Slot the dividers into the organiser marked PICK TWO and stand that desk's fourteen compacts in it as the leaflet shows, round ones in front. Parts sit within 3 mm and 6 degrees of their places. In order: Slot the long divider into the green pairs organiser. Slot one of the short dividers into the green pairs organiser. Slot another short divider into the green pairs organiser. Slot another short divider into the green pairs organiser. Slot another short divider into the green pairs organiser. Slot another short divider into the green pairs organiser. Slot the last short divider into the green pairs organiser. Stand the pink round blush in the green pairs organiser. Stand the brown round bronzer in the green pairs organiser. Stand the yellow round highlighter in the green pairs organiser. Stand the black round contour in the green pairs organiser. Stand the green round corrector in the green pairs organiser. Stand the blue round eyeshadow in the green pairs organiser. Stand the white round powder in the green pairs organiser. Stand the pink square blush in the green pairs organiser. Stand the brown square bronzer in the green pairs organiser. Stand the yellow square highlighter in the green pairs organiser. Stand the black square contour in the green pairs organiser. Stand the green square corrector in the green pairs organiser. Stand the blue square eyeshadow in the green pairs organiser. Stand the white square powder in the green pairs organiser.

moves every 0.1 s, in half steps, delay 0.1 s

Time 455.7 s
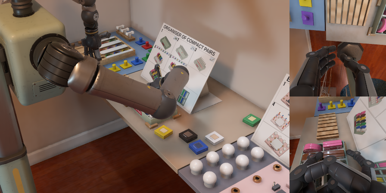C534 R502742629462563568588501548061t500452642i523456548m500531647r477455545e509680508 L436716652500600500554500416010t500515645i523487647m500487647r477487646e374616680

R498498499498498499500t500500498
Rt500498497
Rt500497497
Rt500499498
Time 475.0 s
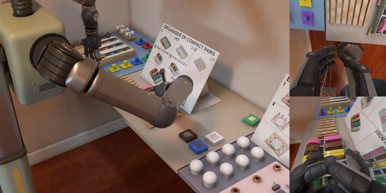C534 R506741622461554575589500545065t500450642i523456548m500532649r477455545e509681499 L436716652500600500554500416010t500515645i523487647m500487647r477487646e374616680

Rt500503501m500498498
Rm500498498
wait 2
R498500499497498498500
R497502501492496495500
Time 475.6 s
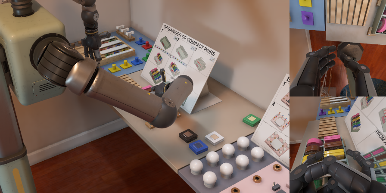C534 R506741622461554575589500545061t500452642i523456548m500531647r477455545e509681499 L436716652500600500554500416010t500515645i523487647m500487647r477487646e374616680

R498500503487496494500
R498502503485496493500
R498500503489496495500
R497500501493496496500t500502499
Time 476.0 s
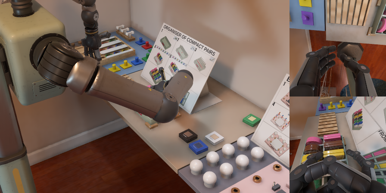C534 R506742623462561569588501548061t500452642i523456548m500531647r477455545e510678503 L436716652500600500554500416010t500515645i523487647m500487647r477487646e374616680

Rt500500498
R499498497498500499500t500497497
Rt500495497
R498498499t500501498
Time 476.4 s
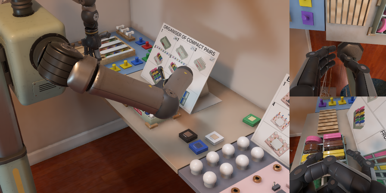C534 R505742623462564567587501549061t500452641i523456548m500531647r477455545e511677505 L436716652500600500554500416010t500515645i523487647m500487647r477487646e374616680

Rt500503501
hold
Rt500504502m500492500
Rm500489500
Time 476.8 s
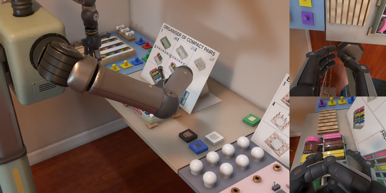C534 R505742623462564566587501549061t500452640i523456548m500531647r477455545e511677505 L436716652500600500554500416010t500515645i523487647m500487647r477487646e374616680

Rt500507500
Rt500508499
Rt500506499m500491498
Rm500487497
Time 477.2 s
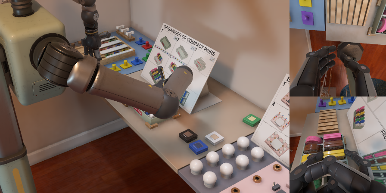C534 R505742623462564566587501549052t500454641i523456548m500524648r477455545e511677505 L436716652500600500554500416010t500515645i523487647m500487647r477487646e374616680

Rt500504498m500485495
Rm500485495
Rm500485495
Rt500508499m500485495
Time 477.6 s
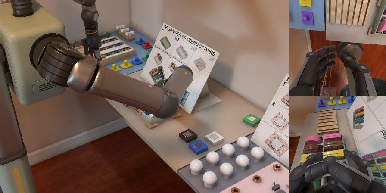C534 R505742623462564566587501549051t500453640i523456548m500522647r477455545e511677505 L436716652500600500554500416010t500515645i523487647m500487647r477487646e374616680

hold
hold
Rt500507501m500497499
Rt500508501m500496499
Rm500495499
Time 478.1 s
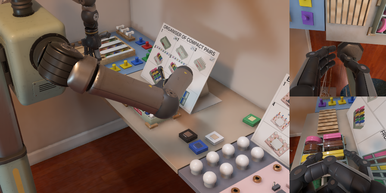C534 R505742623462564566587501549051t500453640i523456548m500522647r477455545e511677505 L436716652500600500554500416010t500515645i523487647m500487647r477487646e374616680

Rt500508500m500494499
Rt500508500m500494499
Rt500507500
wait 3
R501498498500502500500
R500496496500504500500
R500496496500504500500
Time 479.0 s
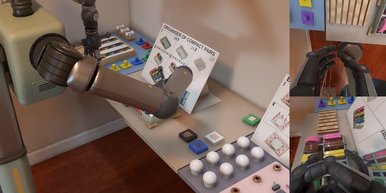C534 R505742623462564567587501549051t500455641i523456548m500524648r477455545e511677505 L436716652500600500554500416010t500515645i523487647m500487647r477487646e374616680

R500498496500504500500
hold
hold
hold
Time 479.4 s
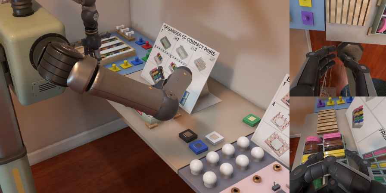C534 R505742622464564567588501547051t500455641i523456548m500525648r477455545e511678504 L436716652500600500554500416010t500515645i523487647m500487647r477487646e374616680

Rt500494500m500504500
Rt500493500
Rt500493500
Rt500497500m500504500
Rt500501500m500502499
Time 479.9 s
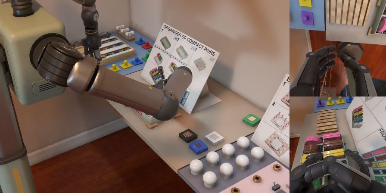C534 R506742622464564567589501547061t500449641i523456548m500528648r477455545e511678504 L436716652500600500554500416010t500515645i523487647m500487647r477487646e374616680

Rt500503500m500502499
Rm500502499
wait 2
R498486496t500499501
R498476496
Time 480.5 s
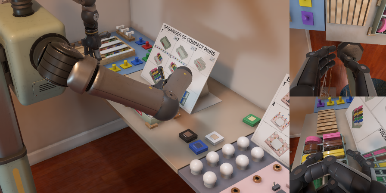C534 R506742622464564567588501547062t500452641i523456548m500531647r477455545e511678503 L436716652500600500554500416010t500515645i523487647m500487647r477487646e374616680

R500472496
R503476492t500499501
R506480487
R506484483
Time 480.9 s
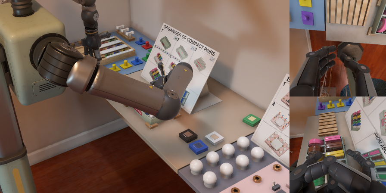C534 R506737621464565567589501546063t500450642i523456548m500531647r477455545e512676502 L436716652500600500554500416010t500515645i523487647m500487647r477487646e374616680

R512486477
R514488473
R511490479t500501500
R507494485
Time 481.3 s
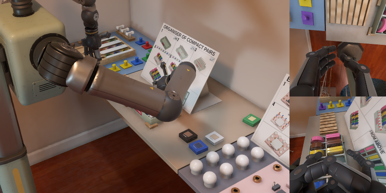C534 R509734617464564567589501547064t500450643i523456548m500531647r477455545e513675498 L436716652500600500554500416010t500515645i523487647m500487647r477487646e374616680

R504496490
R500496496
Re505492503
hold
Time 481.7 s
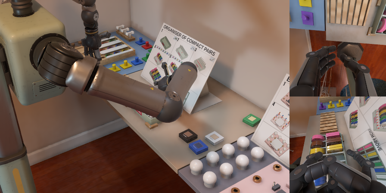C534 R510734616464564567588501547063t500450643i523456548m500531647r477455545e513674496 L436716652500600500554500416010t500515645i523487647m500487647r477487646e374616680

hold
hold
R509500478503494495500
R522500453507484488500
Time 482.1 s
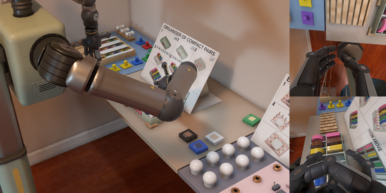C534 R510733615464564567588501547063t500450643i523456548m500531647r477455545e514673496 L436716652500600500554500416010t500515645i523487647m500487647r477487646e374616680

R539502423514472481500
R549502406520462472500
R546502411522456469500
R536502428523452467500
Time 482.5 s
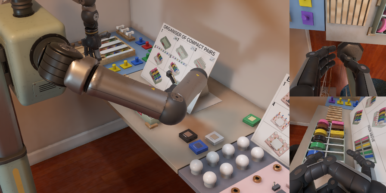C534 R519734599459563566574480564063t500450643i523456548m500531647r477455545e515669487 L436716651500600500554500416010t500515645i523487647m500487647r477487646e374616680

R525502445523452467500
R521500454523454467500
R518500459523454467500e514464511
R516502463523452467500
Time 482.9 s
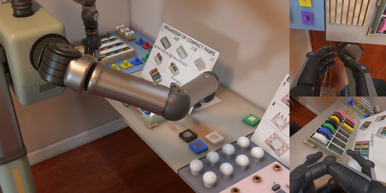C534 R525735587452563562540453579063t500450643i523456548m500531647r477455545e517663483 L436716652500600500554500416010t500515645i523487647m500487647r477487646e374616680

R514500466523452467500
R511500467523452467500
R510500469523454467500
R511500471522454464500
